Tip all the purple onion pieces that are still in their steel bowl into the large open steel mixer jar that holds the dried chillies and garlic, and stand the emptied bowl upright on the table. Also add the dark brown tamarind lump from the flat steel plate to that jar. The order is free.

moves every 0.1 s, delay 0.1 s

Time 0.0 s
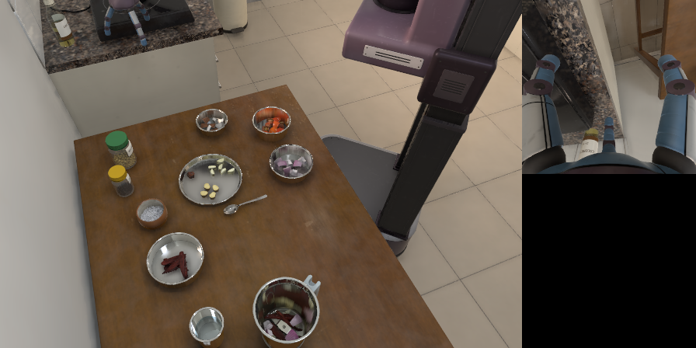C553 R391695546500600500459500409142t500418647i571541647m429541647e416634544

hold
R505500496
R514500489
R527500478500499500500
R540500468500498500500
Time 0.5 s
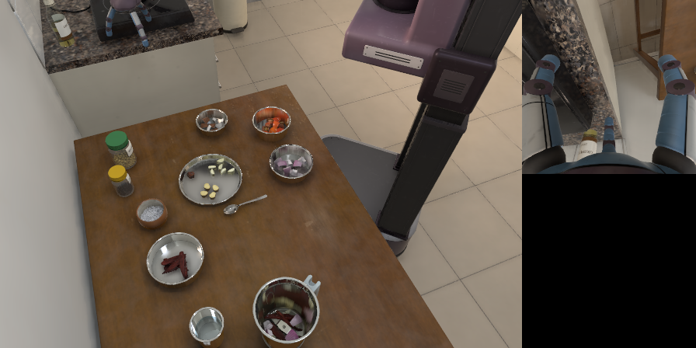C553 R394695543500600500459500409142t500418647i571541647m429541647e418634542

R549500461500498500500
R554500458500498500500
R555500457500498500500
R555500457500498500500
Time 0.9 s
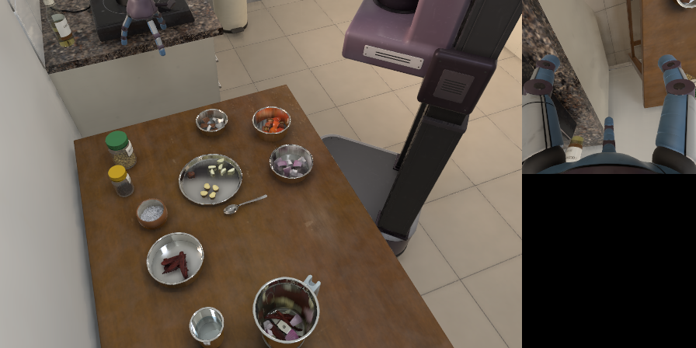C553 R410695530500600500461500408142t500418647i571541647m429541647e433634532

R554500458500498500500
R554500458499498499500
R554500458499498499500
R554500457499498499500
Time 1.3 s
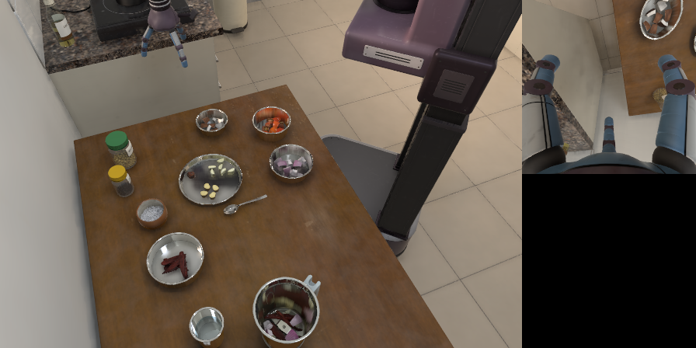C553 R429695516500600500464500407142t500418647i571541647m429541647e452634519

R554500457500498500500
R554500457500497500500
R554500457
R555500457500498500500
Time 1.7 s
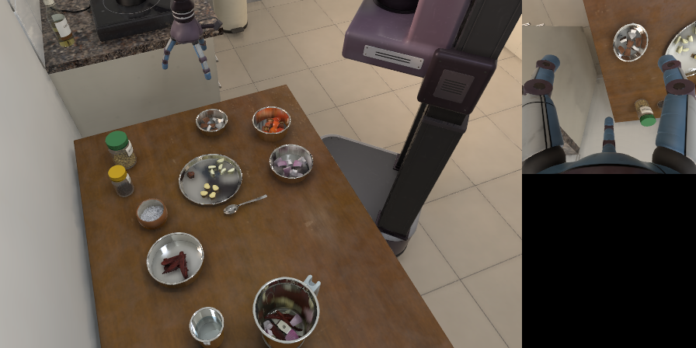C553 R447695501500600500466500406142t500418647i571541647m429541647e470634507

R555500457500498500500
R555500458499498500500
R554500458499498499500
R554500458499498499500
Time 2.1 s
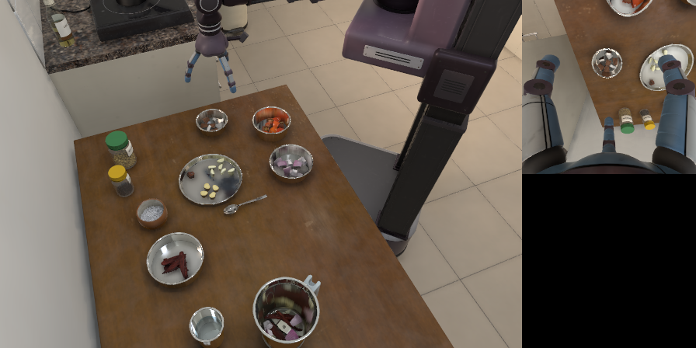C553 R466695486499600500468500405142t500418647i571541647m429541647e488634495

R554500457500498499500
R554500457500498500500
R554500457500498500500
R554500458499497500500
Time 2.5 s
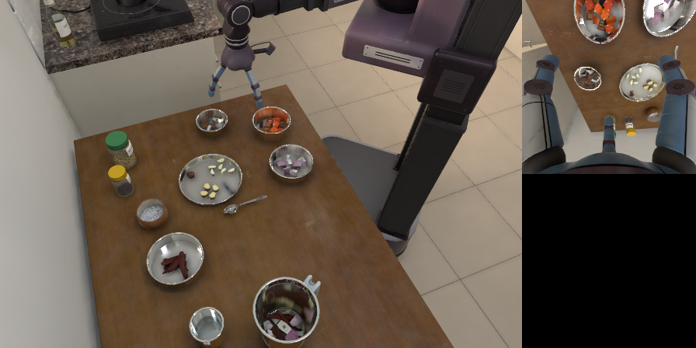C553 R485695471500600501471501404142t500418647i571541647m429541647e505634483

R554500458
R554500458499498499500
R554500457499498499500
R554500457500498499500
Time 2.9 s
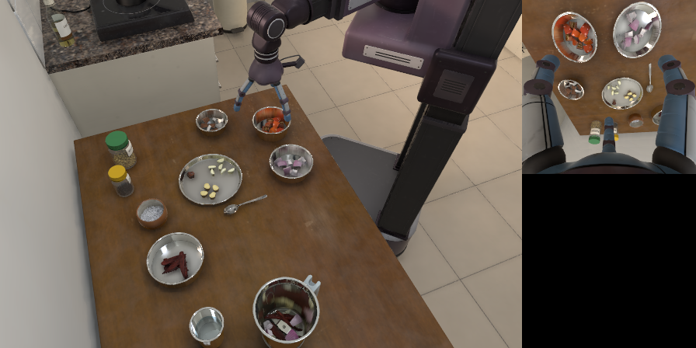C553 R503695456499600500473500404142t500418647i571541647m429541647e521634472

R548500463500498499500
R538500471
R524500482499499500500
R512500490
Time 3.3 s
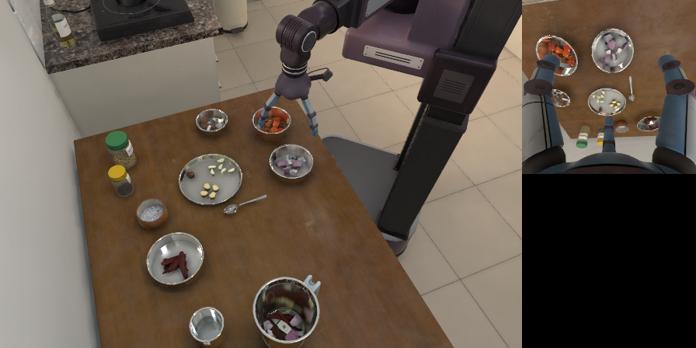C553 R519695444500600501475501403142t500418647i571541647m429541647e535634462

hold
R501500499
hold
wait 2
R500504500e499504500
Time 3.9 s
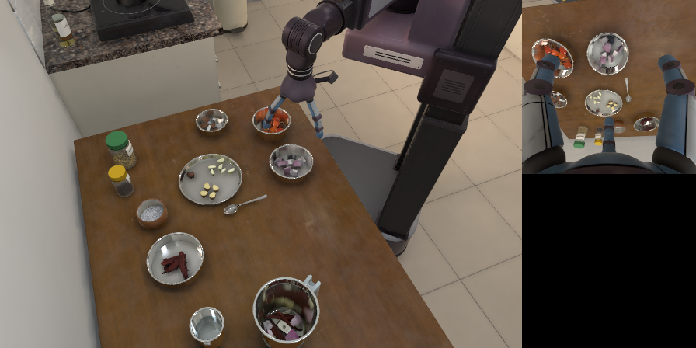C553 R521695442500600500476500403142t500418647i571541647m429541647e538634461

R500510500e499510500
R500518500e499518500
R500525500e499523500
R500532500e499527500
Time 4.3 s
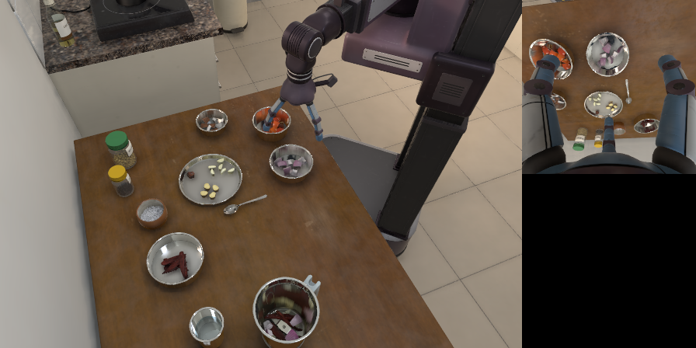C553 R521699442500600500476500403142t500418647i571541647m429541647e538637461

R500534500e499528500
R500535500e499528500
R500535500e499528500
R500534500e499528500
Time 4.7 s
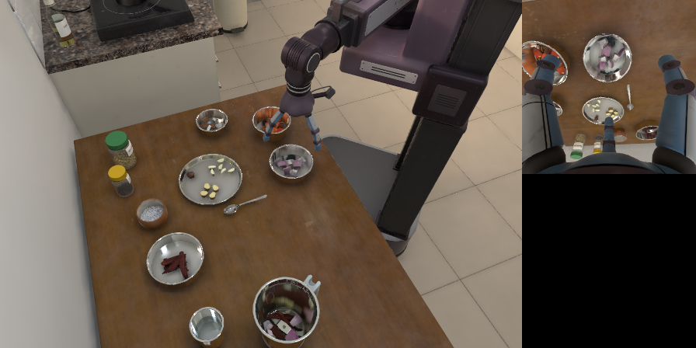C553 R521709442500600500476500403142t500418647i571541647m429541647e538646461

R500535500e499528500
R500535500e499528500
R500535500e499528500
R500535500e499528500
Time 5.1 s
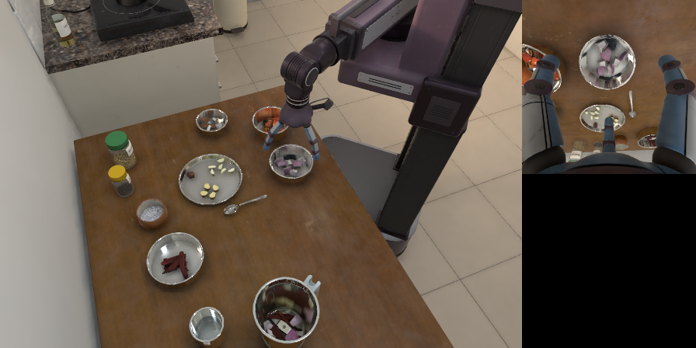C553 R521719442500600500476500403142t500418647i571541647m429541647e538656461

R500534500e499528500
R500533500e499528500
R500529500e499528500
R500523500e499523500
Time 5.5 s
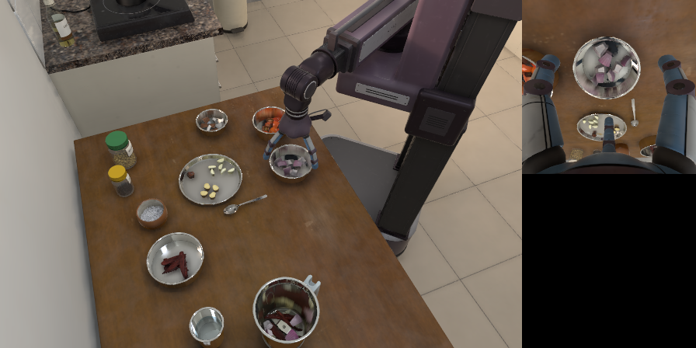C553 R521729442500600500476500403142t500418647i571541647m429541647e537666461

hold
hold
hold
hold
hold
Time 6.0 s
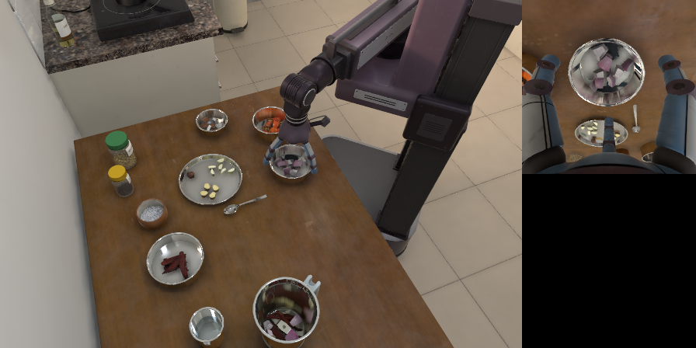C553 R521734442500600500476500403142t500418647i571541647m429541647e537672461

R500502501
R500508501e499509500
R500517500e499517500
R500524500e499524500
R500526500e499526500
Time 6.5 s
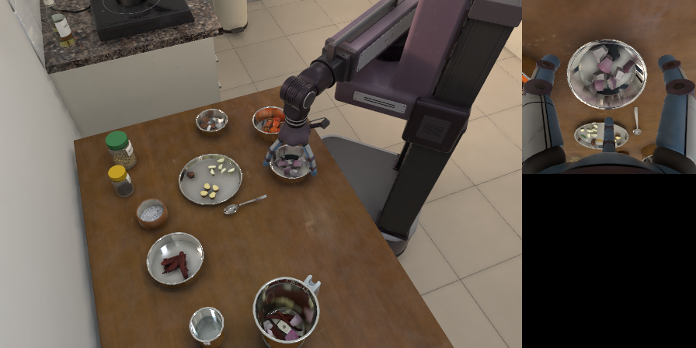C553 R521737442500600500476500403142t500418647i571541647m429541647e538674461

R500521500e499521500
R500512500
hold
hold
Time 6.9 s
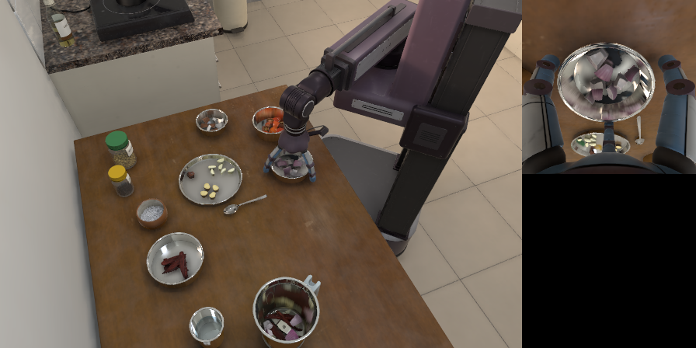C553 R521743442500600500476500403142t500418647i571541647m429541647e538682461

hold
Rt500505500i496498500m504498500
hold
Rt500504500i496498500m504498500
Rt500503500i497498500m503498500
Rt500503500i497498500m503498500
Rt500503500i497498500m503498500
Rt500503500i497498500m503498500
Rt500501500i497498500m503498500
Rt500498500i497498500m499501500
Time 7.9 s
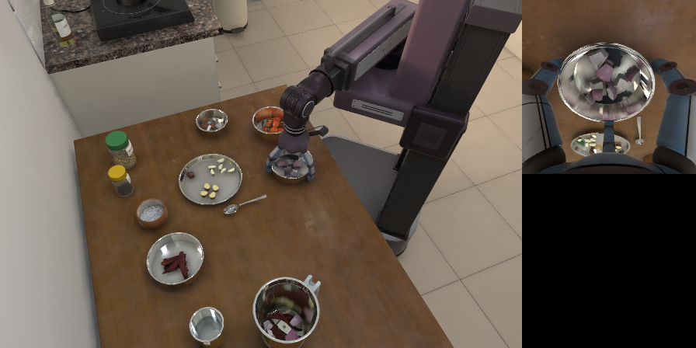C553 R521743442500600500476500403129t500427647i562536647m437536647e538682461

Ri497498500
Ri497498500
Ri497498500
Ri497498500
Rt500511501i491495501m511494502
Rt500526502i472484499m530482502
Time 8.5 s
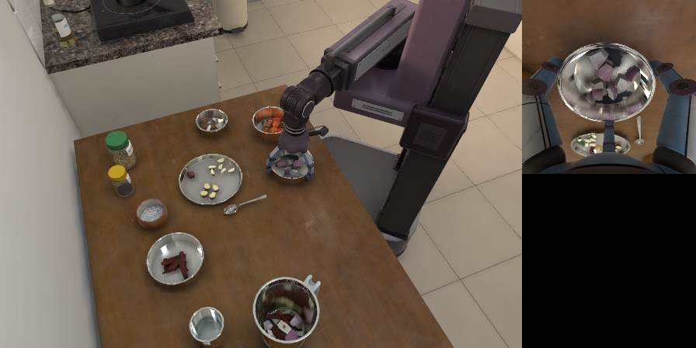C553 R521743442500600500476500403128t500425647i557533647m436537647e538682461

Rt500539500i456475493m547473497
Rt500538499i452472490m548472495
hold
hold
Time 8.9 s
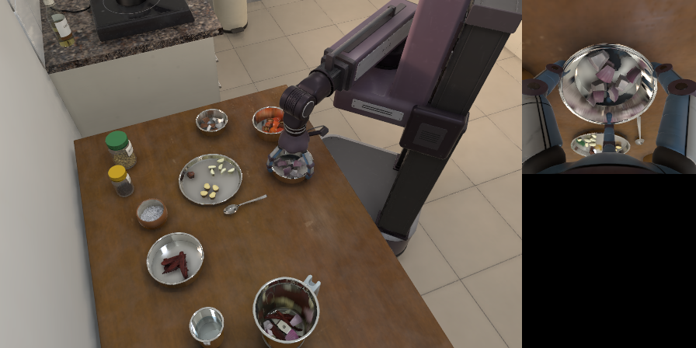C553 R521743442500600500476500403116t500433647i555532647m442535647e538682461

Ri455472491
Rm547473495
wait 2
R500496500e499496500
R500489500e499489500
R500480500e499481500
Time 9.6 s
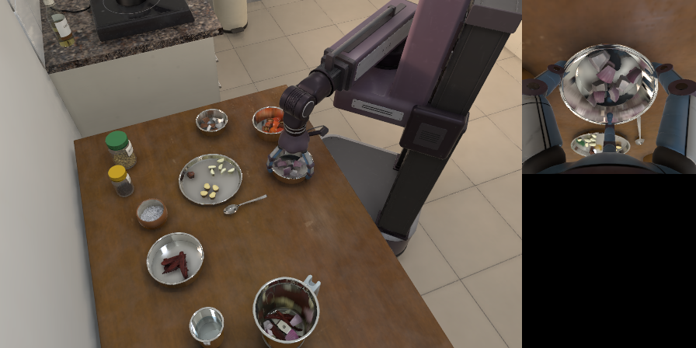C553 R521743442500600500476500403117t500433647i555533647m442536647e538682461

R500472500e499475500
R500466500e500472500
R500465500t500532499i453474491m547474495e500472500
R500465500e500472500
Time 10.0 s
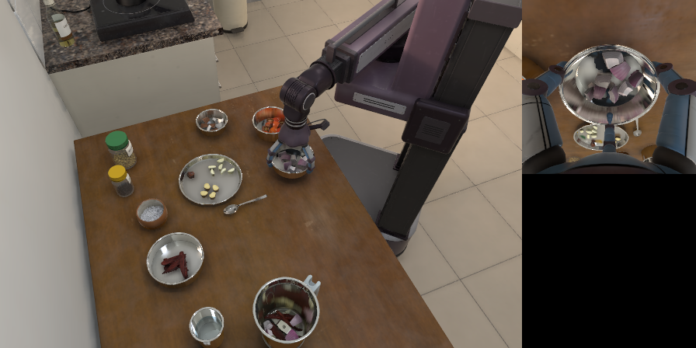C553 R521736442500600500476500403115t500435647i556532647m442535647e537674461

R500465500e500472500
R500465500e500472500
R500464501i453474491m548475495e500472500
R500465501e500472500
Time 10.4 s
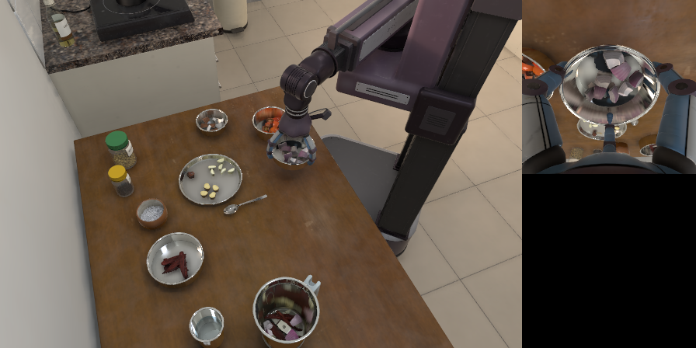C553 R521726442500600500476500403115t500436647i555532647m442536647e537664461

R500465501e500472500
R500467500t501531499i452475491m548475495e499472500
R500473500e499474500
R500482500e499482500
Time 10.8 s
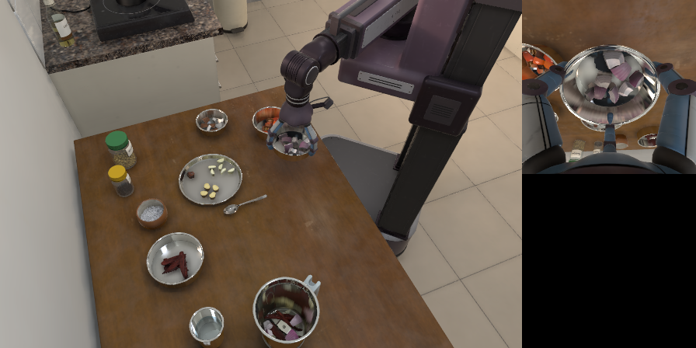C553 R521716442500600500476500403115t500436647i556532647m442536647e538654461

hold
Rt501530499i451476491m548476495
hold
hold
R501500495497500497500
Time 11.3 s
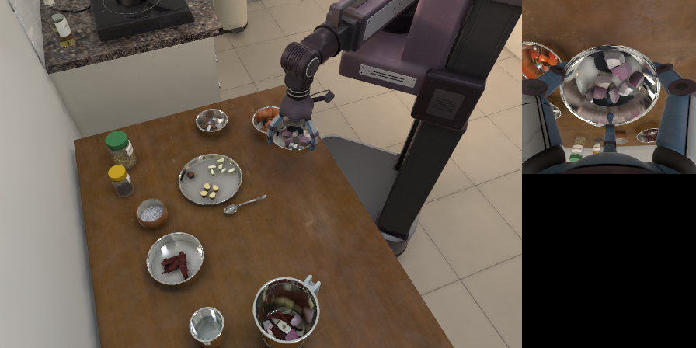C553 R521711442500600500476500403115t500437647i555533647m442537647e537650461

R501499487494500494500
R502498470490500489500
R502496454488500487500
R502493442487500486500t501529500i450477491m549476495
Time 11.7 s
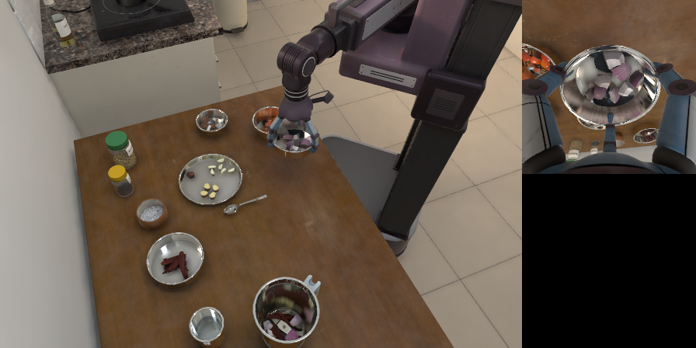C553 R521711438506600494475496403115t500437647i555533647m442537647e535650460

R502492436487500486500
R502490434487500487500t501529500
R502489434488500488500t501528500
R502488434489500489500t501528500i450477491m549477495
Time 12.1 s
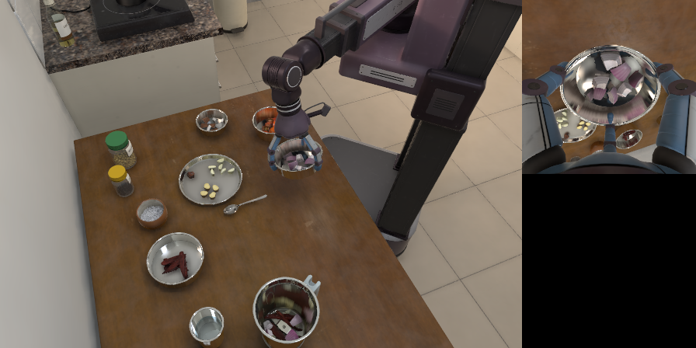C553 R522708417521596480474486405115t500436647i555533647m442537647e526650448

R501487435489500489500t501528500
R501487435490500489500t501528500
R501486435490500490500t501528500i450478491
R501485435490500490500t501528500
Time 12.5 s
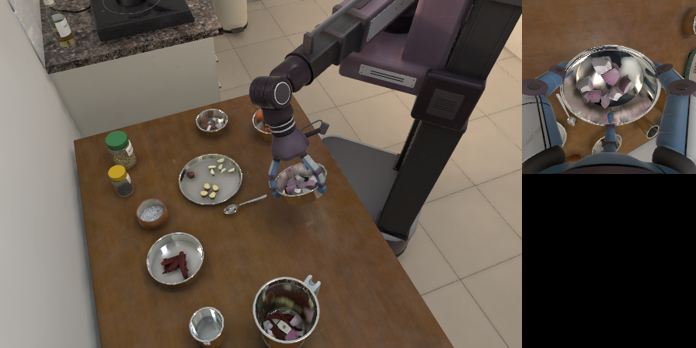C553 R523704394533589468471477407115t500436647i555533647m442537647e518650433

R501484435490500490500t501527500
R501483436490500490500t501527500
R501482436490500490500t501527500
R500482436490500490500t501527500i449478491
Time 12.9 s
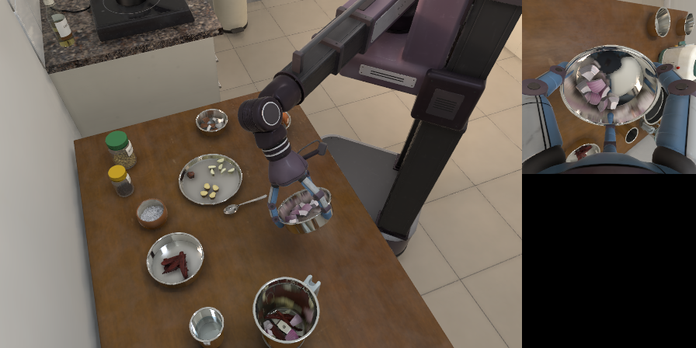C553 R524699371543580459469471410115t500436647i555533647m442537647e512650416

R500481436490500490500t501527500
R500480436490500490500t502527500
R500479437490500490500t502526500m550478495
R500477437490500490500t502526500i449479491
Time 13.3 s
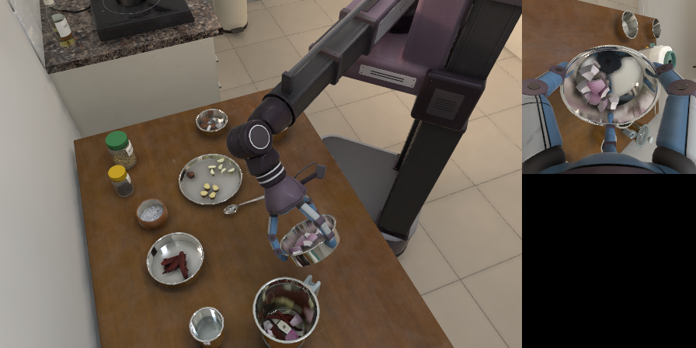C553 R524692348552569450465464413115t500436647i555533647m442537647e506650399

R499476438489500489500t502526500
R499474440489501489500t502526500
R498473444489501489500t502526500
R498472449489500489500t502526500
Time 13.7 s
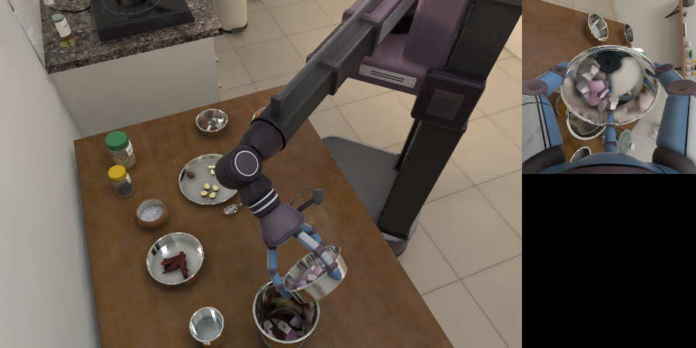C553 R524684327560556443460459418115t500437647i555534647m442537647e501650383

R497470455489500488500t502525500
R496469467488500488500t502525500
R495468480488500488500t502525500
R494468493488500488500t502525500
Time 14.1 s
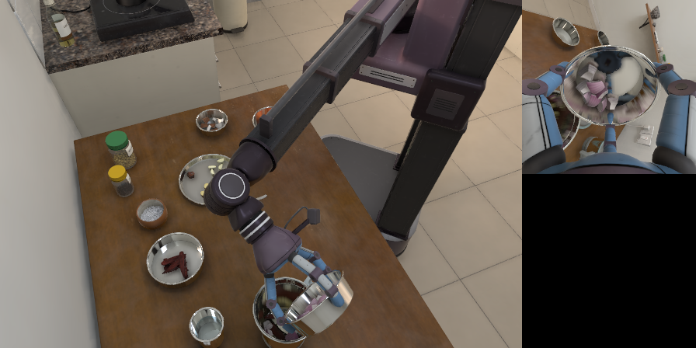C553 R523674310566540437454455424115t500436647i555534647m442537647e496650370

R494468501489500488500t502525500i448480490
R495473504491501490500t502525500m550479494
R496480504493501493500t502524500
R498488503496500496500t502524500
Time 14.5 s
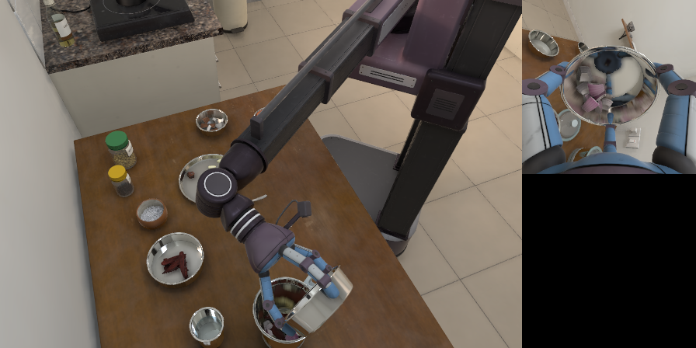C553 R521663309570522433448452430115t500437647i555534647m442537647e492650371

Rt502524500
R500497501499500499500t502524500
Rt502524500
Rt502523500
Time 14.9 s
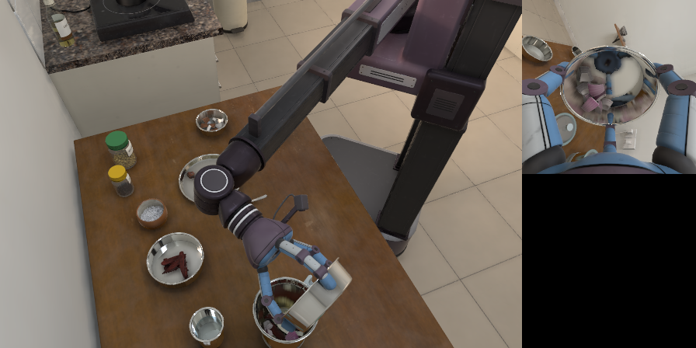C553 R521660309571517432446451431115t500437647i555534647m442537647e491650372

Rt502523500
Rt502523500m551480494
Rt502523500i448480490
R500501500t502523500
R500507500t502522500e499507499
R500515500t502522500e499516499
R500524500t502522500e499523500
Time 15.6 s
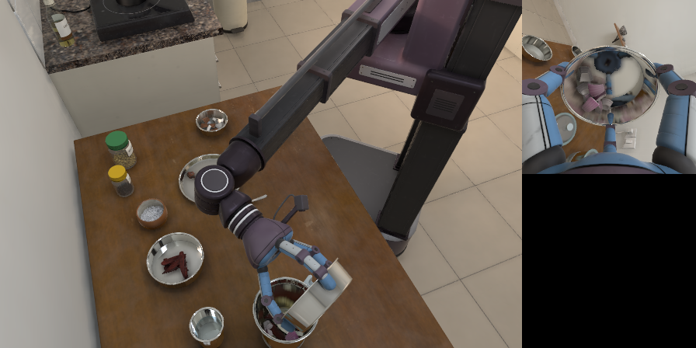C553 R521661309571517431446451432115t500437647i555534647m442537647e491650372

R500531500t502522500e500527499
R500535500t502522501i448481490m551480495e500528499
R500534501t502522501e500528499
R500532500t502521501m551481495e500528500
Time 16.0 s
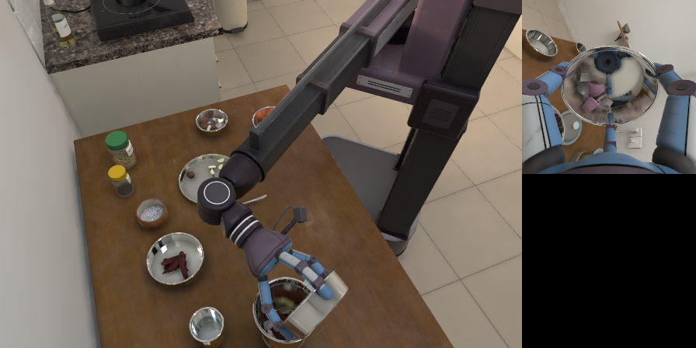C553 R521672309571519432446451431115t500437647i555534647m442537647e491659372

R500530501t502521501e499528500
R500530500t503521501e499528500
R500530500t503521501i447481490e499528500
R500528500t503521501e499528500
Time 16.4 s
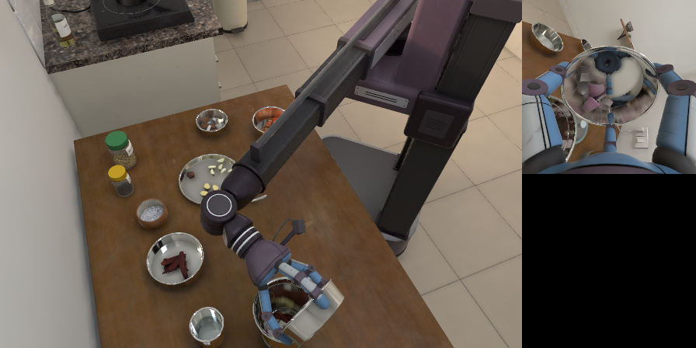C553 R521682309571519432446451431115t500436647i555534647m442537647e491669372

R500524500t503521501e499528500
R500516501t503521501e499520500
Rt503521501m551482495
R500501501t503521501
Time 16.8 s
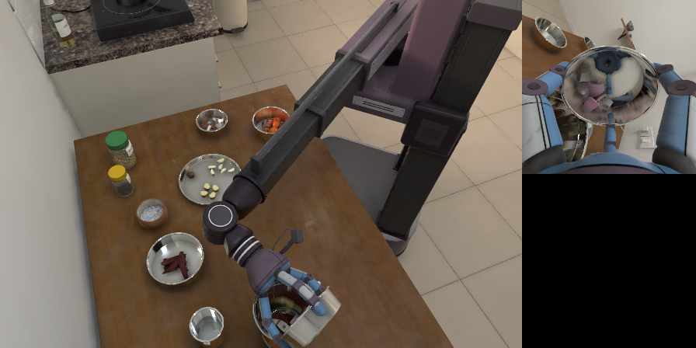C553 R521689309571517431446451432115t500436647i555534647m442537647e491678372

Rt503520501
Rt503520501
Rt503520501i447482490
Rt503520501
R500499500t503520501
R498494501498500498500t503520501
R496488503495500496500t503520501
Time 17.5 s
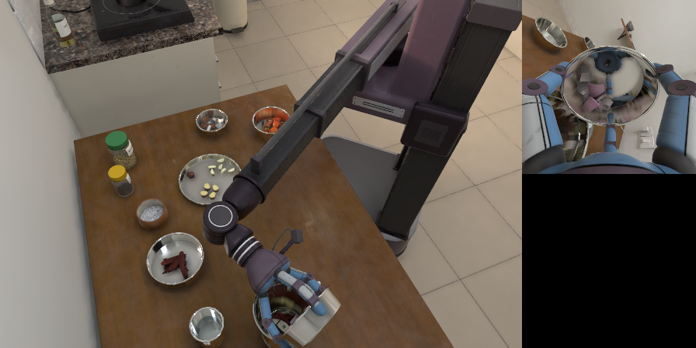C553 R521689309571517431446451432115t500436647i555534647m442537647e491679372

R494479505492500493500t503520501
R494473506490500491500t503520501
R495472505491500490500t503520501
R496475505492500491500t503520501
